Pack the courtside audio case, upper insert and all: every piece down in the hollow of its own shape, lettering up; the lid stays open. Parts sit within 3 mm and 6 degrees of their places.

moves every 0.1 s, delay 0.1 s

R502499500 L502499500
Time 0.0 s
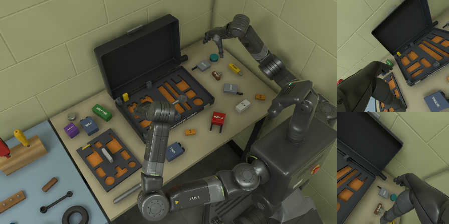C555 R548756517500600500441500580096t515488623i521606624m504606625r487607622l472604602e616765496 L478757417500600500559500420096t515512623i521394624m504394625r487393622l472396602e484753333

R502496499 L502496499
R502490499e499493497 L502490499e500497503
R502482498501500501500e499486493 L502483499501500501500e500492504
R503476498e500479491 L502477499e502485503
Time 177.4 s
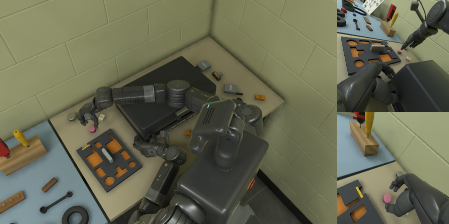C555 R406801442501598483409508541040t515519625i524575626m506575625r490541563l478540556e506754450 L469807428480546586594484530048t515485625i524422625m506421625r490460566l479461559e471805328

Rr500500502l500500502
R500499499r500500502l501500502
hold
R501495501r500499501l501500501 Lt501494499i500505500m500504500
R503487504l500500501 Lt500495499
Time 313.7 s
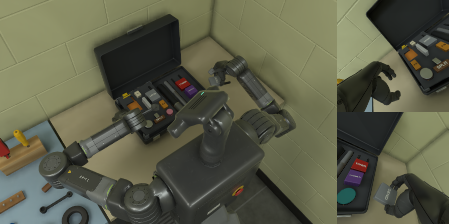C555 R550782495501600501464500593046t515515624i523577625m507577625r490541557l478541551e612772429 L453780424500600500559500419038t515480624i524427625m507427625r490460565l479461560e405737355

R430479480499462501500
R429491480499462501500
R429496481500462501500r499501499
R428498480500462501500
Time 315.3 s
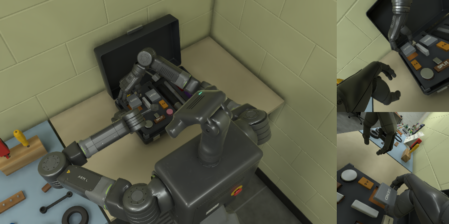C555 R453789468500600500418500442046t515515624i524577625m507577625r490543555l478542551e536759450 L453780424500600500559500419038t515480624i524427625m507427625r490460565l479461560e405737355

hold
hold
hold
hold
hold
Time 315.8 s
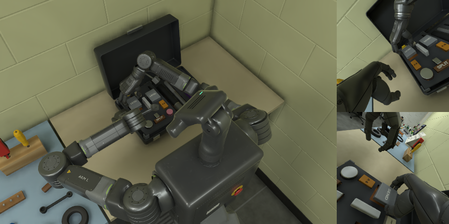C555 R453791468500600500418500442046t515515624i524577625m507577625r490543555l478542551e537760449 L453780424500600500559500419038t515480624i524427625m507427625r490460565l479461560e405737355

hold
hold
R502498499
hold
R502499499
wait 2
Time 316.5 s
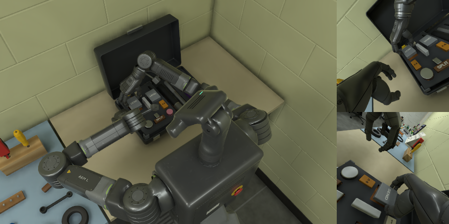C555 R453791468500600500418500442046t515515624i524577625m507577625r490543555l478542551e537760450 L453780424500600500559500419038t515480624i524427625m507427625r490460565l479461560e405737355

R501502499500502500500
R501505499500503500500
R502505499
hold
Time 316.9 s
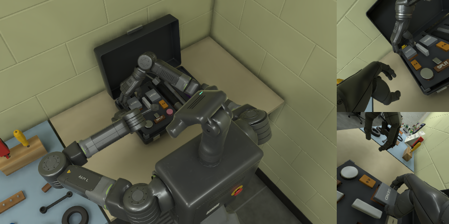C555 R453793468500600500417500444046t515515624i524577625m507577625r490543555l478542551e538761449 L453780424500600500559500419038t515480624i524427625m507427625r490460565l479461560e405737355

hold
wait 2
R500499499t503521496m499490498
R500502499500498500500
R500504499
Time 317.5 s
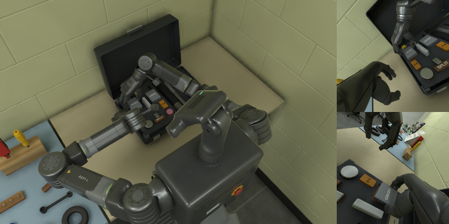C555 R453794468500600500417500443046t516515624i523577625m506577625r490543555l478542551e538762449 L453780424500600500559500419038t515480624i524427625m507427625r490460565l479461560e405737355

R500504499
R500504499
R501505499
R501498499t500521496m500491498
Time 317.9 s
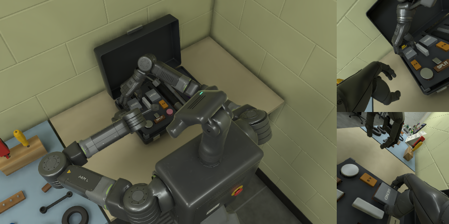C555 R453795468499600500418499443046t516515624i523576625m506576625r490543555l478542551e537762449 L453780424500600500559500419038t515480624i524427625m507427625r490460565l479461560e405737355

hold
hold
hold
R501498499
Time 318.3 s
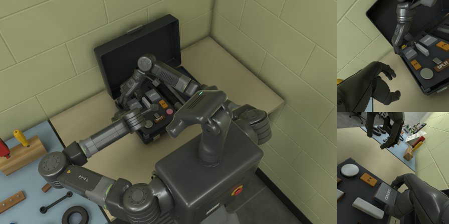C555 R453795468500600500418500443046t515515624i523576625m506577625r490543555l478542551e537762449 L453780424500600500559500419038t515480624i524427625m507427625r490460565l479461560e405737355

hold
hold
R500499499500499500500
hold
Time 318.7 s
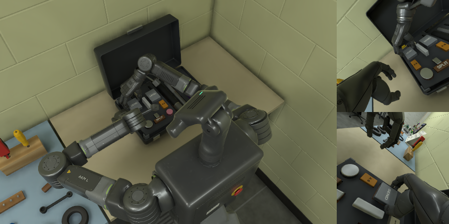C555 R453795468500600500418500443046t515515624i523576625m506577625r490543555l478542551e537762449 L453780424500600500559500419038t515480624i524427625m507427625r490460565l479461560e405737355

R500500498
hold
R500500499
R500500500
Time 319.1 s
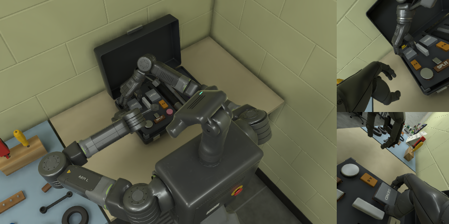C555 R453795468500600500418500442046t515515624i523576625m506577625r490543555l478542551e537762449 L453780424500600500559500419038t515480624i524427625m507427625r490460565l479461560e405737355

R501500500
hold
R502500500
hold
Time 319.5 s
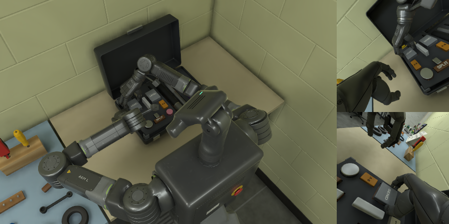C555 R453796468500600500419500442046t515515624i523576625m506577625r490543555l478542551e537762449 L453780424500600500559500419038t515480624i524427625m507427625r490460565l479461560e405737355

hold
R501499499
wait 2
Rt500517497i500492499m500493498
R501499499t500507500i500497500m500497500
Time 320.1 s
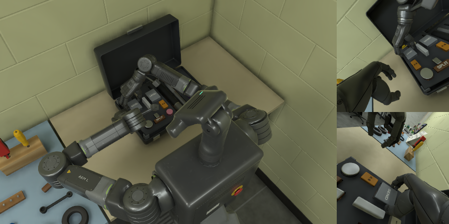C555 R453796468500600500418500442047t515515624i523576625m506577625r490543555l478542551e537762448 L453780424500600500559500419038t515480624i524427625m507427625r490460565l479461560e405737355

Rt500499500i500501500m500501500
Rm500501500
R500497500t500499500i500502500m500502500
R500496500t500498500i500502500m500502500
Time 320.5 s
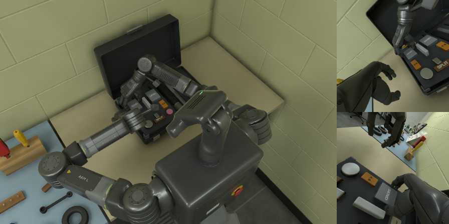C555 R453796468500600500418500442050t514513624i524578625m506579626r490543555l478542551e537762448 L453780424500600500559500419038t515480624i524427625m507427625r490460565l479461560e405737355

R501491499t500496500i500505500m500505500r500500501l500500501
R501487499t501497500r500499504l500498504
R501487499t501499500r501497505l500499503
R501491499r500498506l501499504
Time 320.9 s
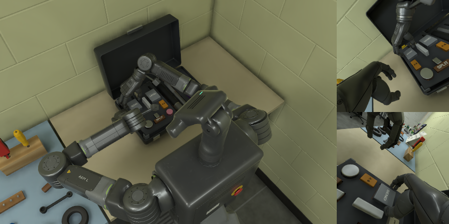C555 R453793468500600500418500442058t515510624i524583625m506583626r490542558l478541553e537761449 L453780424500600500559500419038t515480624i524427625m507427625r490460565l479461560e405737355

R501495499
Rr500499503l501498504
Rr500500502
Rr500500502l500499503
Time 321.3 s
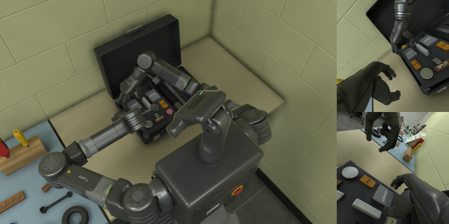C555 R453791468500600500418500442058t515510624i524583625m506584626r490539564l479539557e537760449 L453780424500600500559500419038t515480624i524427625m507427625r490460565l479461560e405737355

hold
R501495499t500495500i500506500m500505500r500501502 L500499498t500506500i500494500m500494500
R501488499t500489500i500511500m500511500 L497499497t500511500i500488500m500488500
R501478500t500484500i500515500m500515500 L490498491t500516500i500484500m500484500
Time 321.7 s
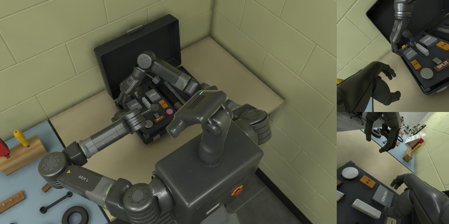C555 R453789468500600500418500442069t515505625i524589626m506589626r490540566l478539560e537760450 L453780424500600500559500419049t515485624i524421626m507421625r490460565l479461560e405737355

R500469499t500483499i500516499m500517500 L479498484t500517500i500483500m500483500
R500464499 L468499475t500517500i500483500m500483500
R500462498i500505499e498479510 L459499469t500516498i500487499m500484500
R501466498e500479511 L458499468500501500500i500492499
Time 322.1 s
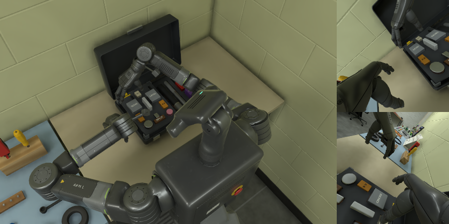C555 R453776468500600500418500442096t515489623i524605624m506605626r490541566l478539560e536754453 L441780415500600500559500419094t515507624i524398625m507399625r490460565l479461560e399735338

R501473499t500499500e500483508 L464499472t500505499i500496499
R502484500 L475499481
R502492501 L486498490
R502498501500500500500 L495499496
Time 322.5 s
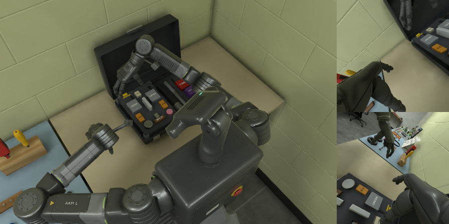C555 R453769467500600500418500442096t515488623i524606624m506606626r490541566l478539560e536749455 L429779406500600500559500419096t515512623i524395625m507394625r490460565l479461560e396732322

hold
hold
hold
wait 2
L502498500
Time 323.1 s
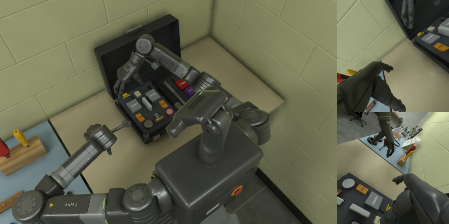C555 R453769468500600500418500442096t515488623i524606624m506606626r490541566l478539560e536749455 L428779406500600500559500419096t515512623i524395625m507394625r490460565l479461560e396732321

L503498500
hold
hold
hold
hold
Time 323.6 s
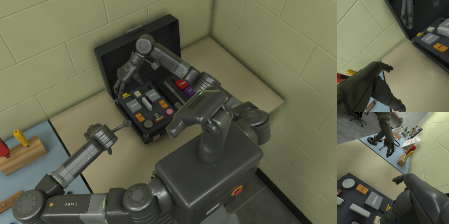C555 R453769468500600500418500442096t515488623i524606624m506606626r490541566l478539560e536749455 L429779406500600500559500419096t515512623i524395625m507394625r490460565l479461560e396732321

hold
hold
hold
hold
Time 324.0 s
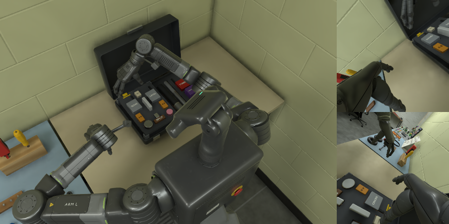C555 R453769468500600500418500442096t515488623i524606624m506606626r490541566l478539560e536749455 L429779406500600500559500419096t515512623i524395625m507394625r490460565l479461560e396732321

hold
hold
hold
hold
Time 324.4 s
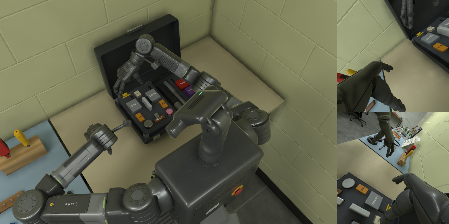C555 R453769468500600500418500442096t515488623i524606624m506606626r490541566l478539560e536749455 L429779406500600500559500419096t515512623i524395625m507394625r490460565l479461560e396732321

done
